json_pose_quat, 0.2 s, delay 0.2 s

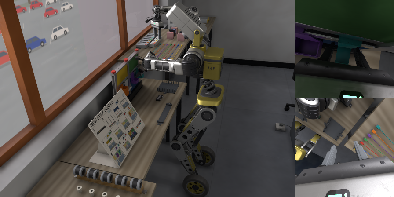R 419 -300 423, 0 0 -100, 79 -62 0, 51. L 541 -139 141, 57 1 -82, 2 -100 0, 57. Base. Camera -246 1697 1055, 31 -81 -50, -94 -34 -4
{"right": {"position": [0.419, -0.300, 0.423], "rotation": [0.001, 0.899, 0.437, 0.000], "gripper": 0.051}, "left": {"position": [0.541, -0.139, 0.141], "rotation": [0.001, -0.955, -0.010, -0.296], "gripper": 0.057}, "base": [0.000, 0.000, 0.000]}

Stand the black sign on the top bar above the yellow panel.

{"right": {"position": [0.417, -0.293, 0.412], "rotation": [0.000, 0.892, 0.453, -0.002], "gripper": 0.091}, "left": {"position": [0.534, -0.139, 0.154], "rotation": [0.001, -0.955, -0.010, -0.295], "gripper": 0.062}}
